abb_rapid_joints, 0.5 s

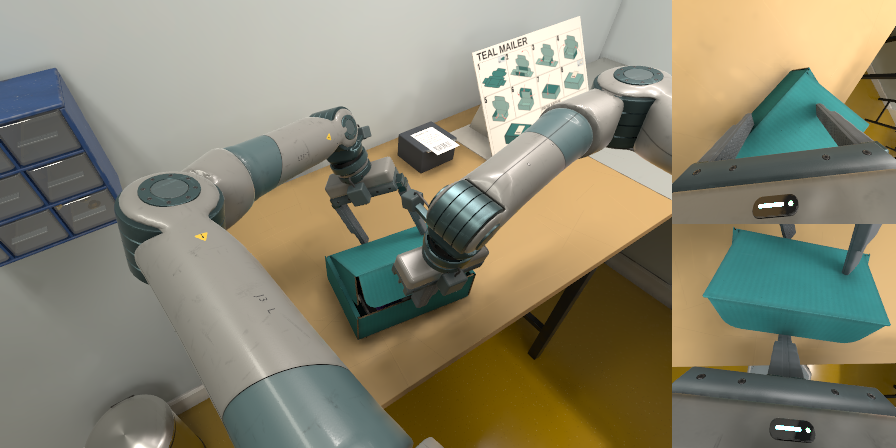R joints 88 8 -95 118 -107 91 -72, 478 61 100, 23 1 -97, 3 -100 0, 0. L joints 93 23 -105 79 -60 69 -165, 641 37 100, -23 -36 -90, -48 -76 43, 118. Torso joints 739. Base. Camera 143 303 692, 68 -20 -71, -34 -94 -6
T_ROB_R: MoveAbsJ [88.1,8.2,-94.8,118.1,-106.8,90.7,-71.5], vmax, fine, tool0;
T_ROB_R: g_MoveTo 0.0;
T_ROB_L: MoveAbsJ [93.0,23.1,-104.6,78.6,-59.8,69.1,-165.0], vmax, fine, tool0;
T_ROB_L: g_MoveTo 117.5;
Set_torso [738.9];
Set_base [0.0,0.0,0.0];

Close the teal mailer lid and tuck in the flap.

T_ROB_R: MoveAbsJ [88.3,7.7,-97.4,119.8,-114.1,91.3,-68.6], vmax, fine, tool0;
T_ROB_R: g_MoveTo 0.4;
T_ROB_L: MoveAbsJ [91.6,22.3,-105.3,78.1,-61.1,68.4,-165.0], vmax, fine, tool0;
T_ROB_L: g_MoveTo 116.7;
Set_base [-0.1,0.0,0.0];
